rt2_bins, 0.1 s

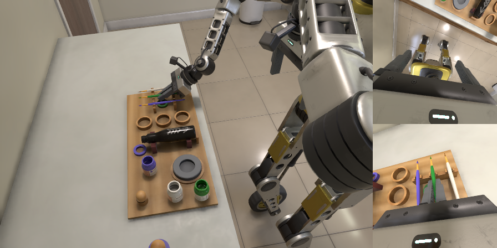R 434 -402 42, 82 -12 -56, -15 -99 0, 7. L 214 28 371, 0 0 -100, 0 -100 0, 110. Base. Camera 535 413 763, -16 -66 -74, -96 29 -5

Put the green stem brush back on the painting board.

0 128 128 128 128 128 128 200 128 128 128 128 128 128 0 128 128 128
